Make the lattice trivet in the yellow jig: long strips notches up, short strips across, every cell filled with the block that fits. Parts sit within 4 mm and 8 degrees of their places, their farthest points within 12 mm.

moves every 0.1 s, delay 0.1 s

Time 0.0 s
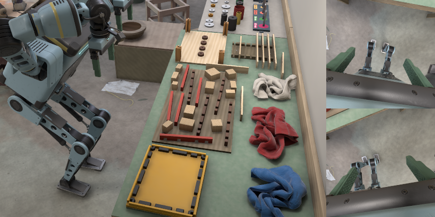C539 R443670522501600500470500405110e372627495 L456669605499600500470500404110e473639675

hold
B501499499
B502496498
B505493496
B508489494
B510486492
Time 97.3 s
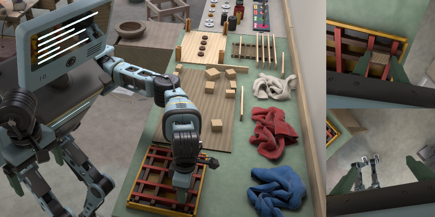C539 R419670392501600500439500421110e343627390 L511725418501600500474500403044e499678494

L504477518e511487517
Re500499501 L508479535500500500522e522487536
L512486548e528493547
L513492551500499500500e526498552
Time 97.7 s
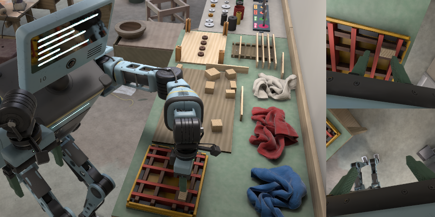C539 R419671391501600500439500421110e343627390 L513717426501600500474500403055e504673502

L513500552e522501550
L514498551
L513500552
L513502553
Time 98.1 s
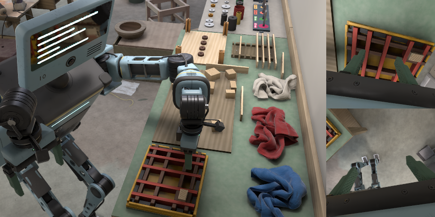C539 R419670392501600500439500421110e343626391 L519714448502600499475500403066e514672524

L513500552
L513500552
L513500552500499501500e501502549
L513500552e496502549
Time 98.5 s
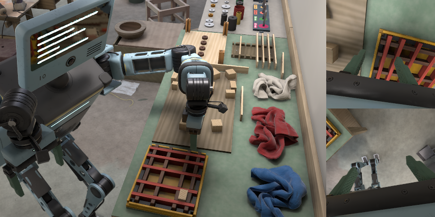C539 R419671392501600500439500421110e343626390 L524714470501600500475500403066e517675545

L513500552e494504547
L513500552e492504546
L512501552501499500500
L513500552
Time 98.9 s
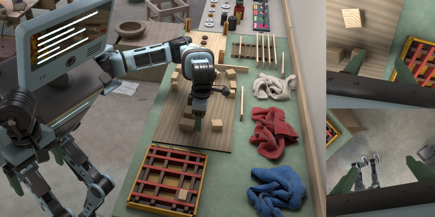C539 R419670392501600500439500421110e343627391 L530714493501600499476499403066e515677567

L513500551
L513500551
L513500551
L513500552
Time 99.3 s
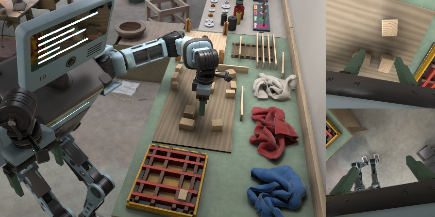C539 R419671392501600500439500421110e343627390 L535714515501600500477500403066e509680584

L512501552500499500500
L512500551
L513500552
L513501552
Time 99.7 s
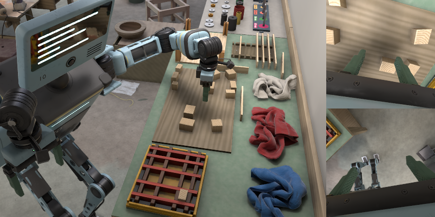C539 R419670392501600500439500421110e343627391 L541714537501600499477499403066e500683599

L513504551
L513507550501499500500
L511512546
L510516539
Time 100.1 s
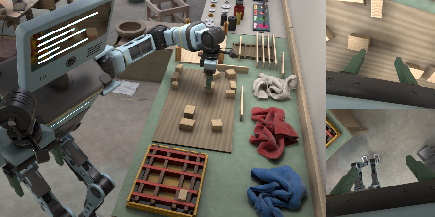C539 R419670392501600500439500421110e343627391 L546716559500600500478500402066e491685608

L506518525500500500500
L503517512
L501510504
hold
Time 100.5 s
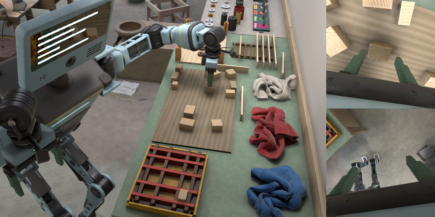C539 R419670392501600500439500421110e343627391 L549723571500600500478500402066e486686612

hold
L500507500
L500514500
L500513501
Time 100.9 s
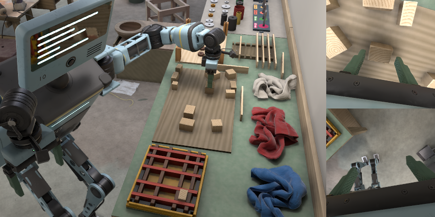C539 R419670392501600500439500421110e343627391 L549725571500600500478500402066e486686612

L500508500500500500460
L500505500500500500460
L500502500500500500460
L500502500500500500490
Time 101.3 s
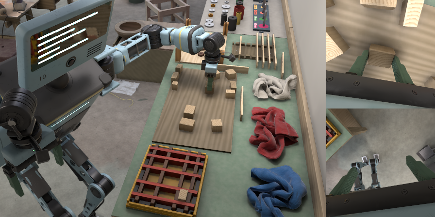C539 R419670392501600500439500421110e343627391 L549729572500600500478500402053e485686613

L500502500500500500490
L500502500500500500490
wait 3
L500496500
L500490500
L500478500
L499469498
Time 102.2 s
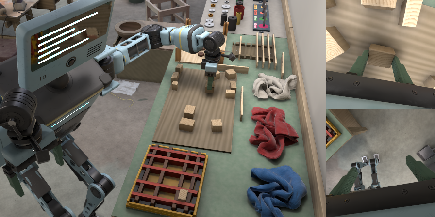C539 R419671392501600500439500421110e343627391 L549727572500600500478500402052e485686613

L495466485500504500500
L490468470500509500500
L486478459500513500500
L483487452500515500500
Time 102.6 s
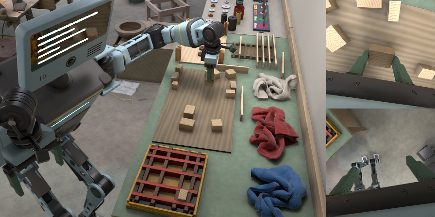C539 R419670392501600500439500421110e343627391 L547714565500600500472500404052e489685609

L483495449500516501500
L483498448500516501500
L483499449500516500500e520496478
L482500448500516500500e520495476
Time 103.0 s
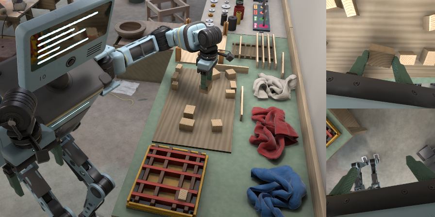C539 R419670392501600500439500421110e343627391 L540710544500600500451500413052e497684601

L482500448500516500500e521495473
L483500449500516500500e521495469
L483499449500516500500
L483500449500516500500
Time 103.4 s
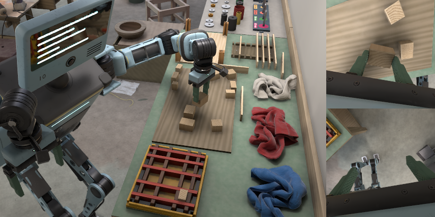C539 R419671392501600500439500421110e343627390 L532710522500600500431500427052e506682589

L483500449499515500500
L483500449499515500500e515492459
L482500448500516500500e513486457
L483499448500516500500e510489455
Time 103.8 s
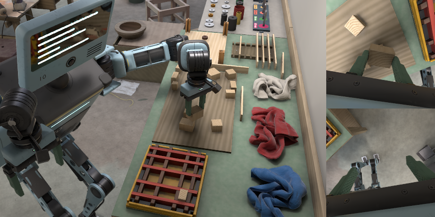C539 R419670392501600500439500421110e343627391 L525710500500600500416500445052e514680572

L483499449500516500500e508494453
L482500449499516500500e505489453
L482501449499516500500e500485454
Re500499499 L483500449500515500500e498488453
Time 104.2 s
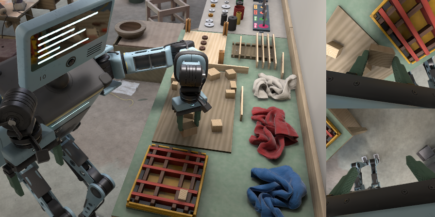C539 R419670392501600500439500421110e343626390 L516710475500600500405500470052e517673547

L483500449500515500500e495492449
L483500449500516500500
L483499449499516500500
L482499449499516499500
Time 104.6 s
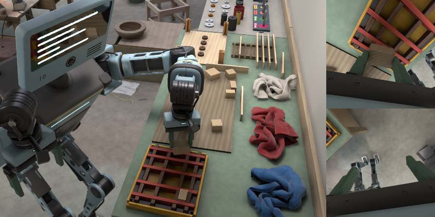C539 R419671392501600500439500421110e343627390 L510710455499600501401500490052e515671530

L482502449500516499500
L483505450500515500500
L485509453499514500500e478501456
L487514460499512500500e479502463
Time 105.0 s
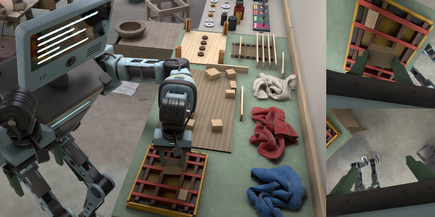C539 R419670392501600500439500421110e343627390 L502711433500600501401499513052e507671508

L492516475499508499500
L497517490
L501510499
L501504501
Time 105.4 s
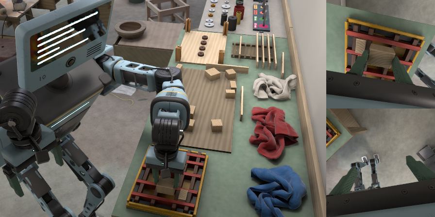C539 R419671392501600500439500421110e343627390 L498717422500600500403500526052e501673498

hold
hold
L499501500500500501500
L499503499
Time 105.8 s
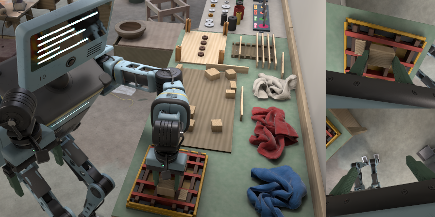C539 R419670392501600500439500421110e343627390 L498718422500600500403500526052e502674498

L500506499
L500508500
L500511500
L500514500
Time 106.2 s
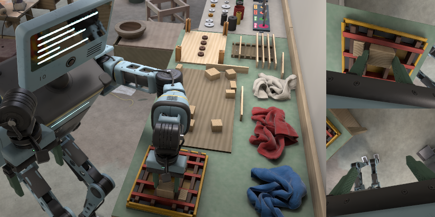C539 R419671392501600500439500421110e343627390 L498721422500600500403500526052e502675498

L500516500
L500517500
L500516500
L500513500
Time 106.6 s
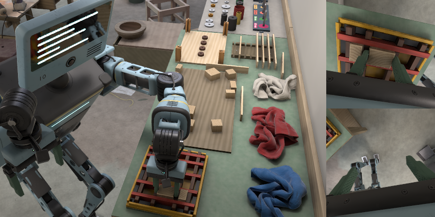C539 R419670392501600500439500421110e343627390 L498727422499600499403500526052e503679498

L500507500
L500502500
L500500500
hold
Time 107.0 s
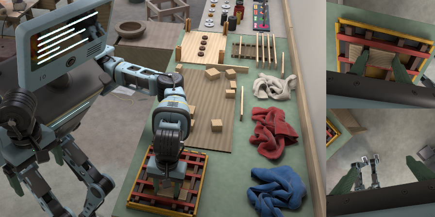C539 R419671392501600500439500421110e343627390 L498727422499600500403499526052e503679498

hold
L500500500500500500510
L500500500500500500505
hold
hold
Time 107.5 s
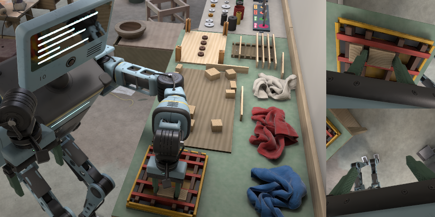C539 R419670392501600500439500421110e343627390 L498727422499600500403499525057e503679499

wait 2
L500496500
L500491500
L500485500
L501480502e499488502
L509478516500499500500e507485513
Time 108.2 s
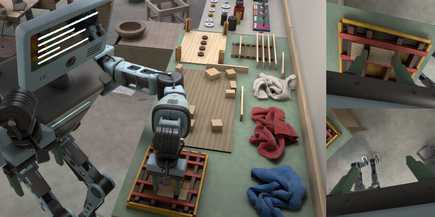C539 R419670392501600500439500421110e343627390 L498723422499600500403500526057e502677498

L519479531500497500494e516487528
L525486541500496500500
L526495545500496500500
L527497544500495500500
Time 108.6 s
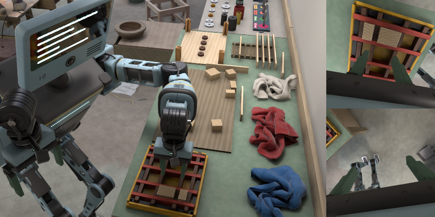C539 R419671392501600500439500421110e343627390 L505715433500600499402500522051e508673509

L527499545501495500500
L527500546501496500500e512500544
Re500500501 L527500545500496500500
L527500545500495500500
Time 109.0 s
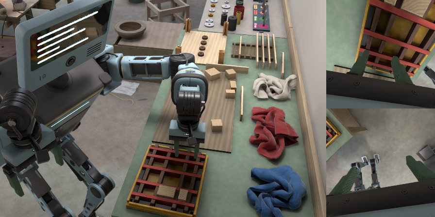C539 R419670392501600500439500421110e343626390 L516714452500600500401500516051e515674528

L527501545501495500500e505503540
L527498545500496500500e501499542
L527500546500496500500
L527500545500496500500
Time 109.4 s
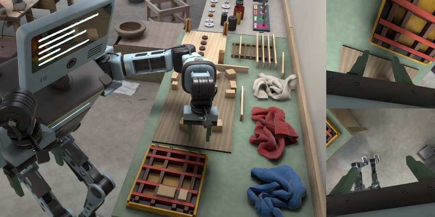C539 R419671392501600500439500421110e343627391 L528714472500600500400500509051e517675547

L526503544501496500500
L527503544501495500500
L527506545501495500500e494504532
L524512540500496500500e493504530
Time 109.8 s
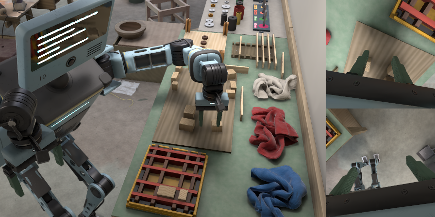C539 R419671392501600500439500421110e343627391 L540715491500600500400500502051e516678562

L520517533500497500500
L513518521500498500500
L507516510
L502510503
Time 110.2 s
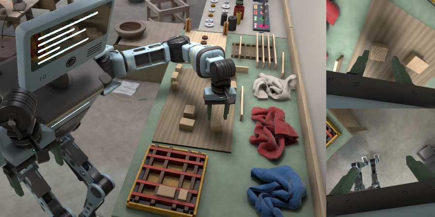C539 R419670392501600500439500421110e343627391 L548721505499600500400499497051e514680573

hold
hold
hold
L500508500
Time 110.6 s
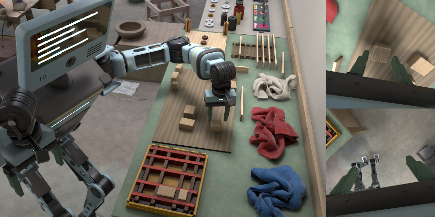C539 R419670392501600500439500421110e343627391 L548724506500600500400500497051e513682573

L500514500
L500514500
L500509500500500500460
L500505500500500500460
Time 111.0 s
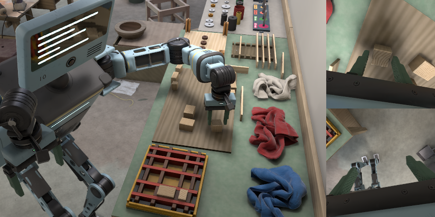C539 R419671392501600500439500421110e343627391 L548729506500600500400500497051e513683574

L500502500500500500460
L500501500500500500490
L500501500500500500490
L500501500500500500490
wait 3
L499496500
L499489500
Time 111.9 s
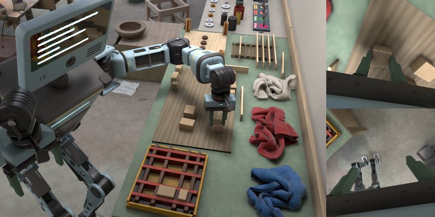C539 R419671392501600500439500421110e343627391 L548729506500600500400500497037e513684574

L500477500
L498469498
L489465487500502500500e503485488
L479468474500503500500e505484482
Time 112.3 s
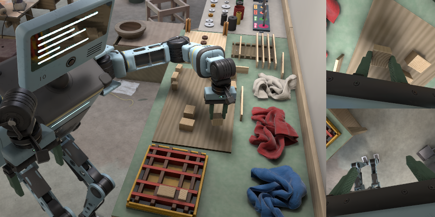C539 R419670392501600500439500421110e343626391 L546717504500600500400500498037e514679572

L472478464500504500500e505487475
L467488459500504500500e506491471
L466495457500504500500e505493470
L465498456500504500500
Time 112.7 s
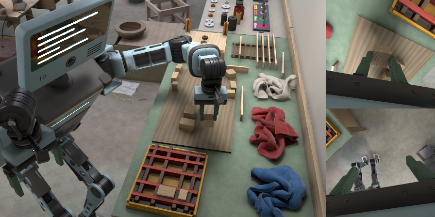C539 R419670392501600500439500421110e343627391 L535710489500600500400500503037e516675563

L465500457500504500500
L465500456500505500500
L465500456500505501500
L465500457500504501500e496494458
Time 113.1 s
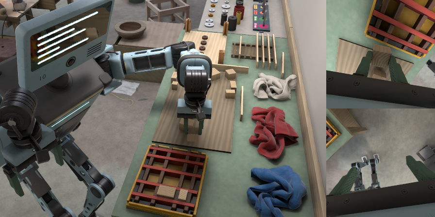C539 R419670392501600500439500421110e343626391 L520710471500600500401500510037e517674547

L464500456500504500500e494491457
L465499456499505500500
L466500457499505500500
L466501457500504500500
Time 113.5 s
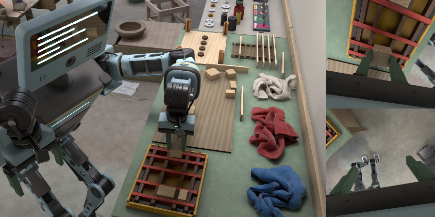C539 R419670392501600500439500421110e343626391 L505710452500600500401500517037e515671529

L465502456500504500500
L466504457500504500500e480496457
L468509460499504500500
L472513465499504500500
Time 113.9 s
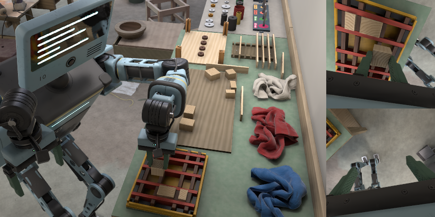C539 R419671392501600500439500421110e343627391 L490711433500600501403500523037e507670509

L483517479
L494517491
L500511498
hold
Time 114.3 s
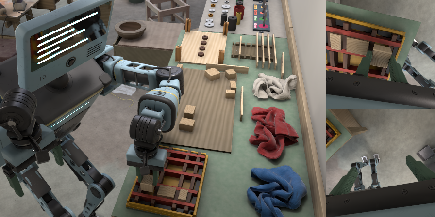C539 R419671392501600500439500421110e343627391 L484719425500600500403500525037e502674499

hold
hold
L500501500
L500503500
L499506500
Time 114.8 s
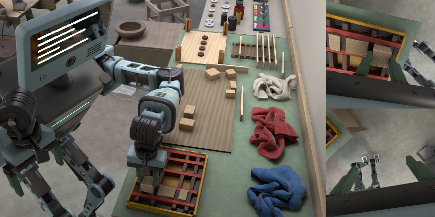C539 R419670392501600500439500421110e343627391 L484719425500600500403500525037e502674499

L500508500
L500511500
L500513500
L500515500
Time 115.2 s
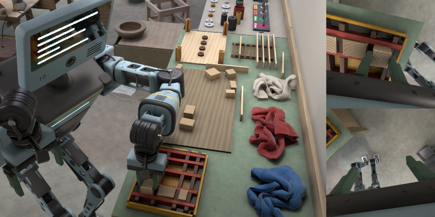C539 R419670392501600500439500421110e343627391 L483723425500600500403500525037e503676499

L501517500e502506502
L501516500e502504503
L501512500
L501507500
